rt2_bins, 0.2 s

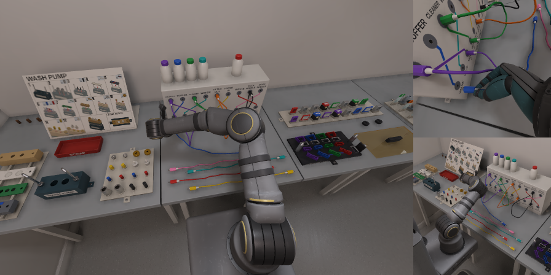R 587 203 89, 81 26 -53, -7 -85 -52, 0, tips 12 31 105, 14 47 106, 5 37 55. Base. Head -10 51. Camera 15 146 675, 62 -11 -78, -17 -98 0

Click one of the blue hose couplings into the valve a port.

0 134 128 121 125 135 118 254 128 128 128 128 128 128 128 128 129 128 128 128 128 128
